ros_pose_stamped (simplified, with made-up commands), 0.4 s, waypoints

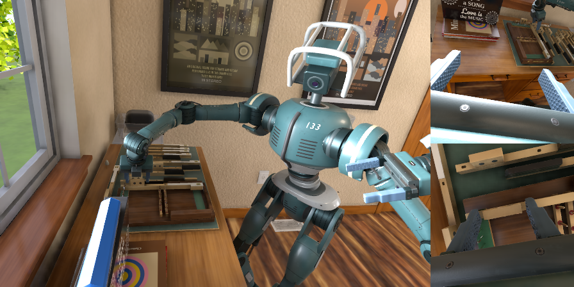R 535 -366 89, -20 -37 -91, -88 47 0, 63. L 299 291 357, 59 -70 -41, -74 -67 9, 110. Base. Camera 919 441 631, -64 -67 -39, -75 65 11
right_pose: {position: {x: 0.5352, y: -0.3662, z: 0.0889}, orientation: {x: 0.503, y: -0.837, z: 0.110, w: 0.185}}
right_gripper: {position: 0.0629}
left_pose: {position: {x: 0.2990, y: 0.2911, z: 0.3571}, orientation: {x: 0.777, y: -0.316, z: 0.481, w: 0.255}}
left_gripper: {position: 0.1100}
base: {forward: 0.0000, left: 0.0000, turn_left: 0.000}

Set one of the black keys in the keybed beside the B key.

right_pose: {position: {x: 0.5164, y: -0.4051, z: 0.1176}, orientation: {x: 0.499, y: -0.838, z: 0.110, w: 0.189}}
left_pose: {position: {x: 0.2989, y: 0.2912, z: 0.3571}, orientation: {x: 0.777, y: -0.316, z: 0.481, w: 0.255}}
base: {forward: -0.0001, left: -0.0001, turn_left: 0.000}
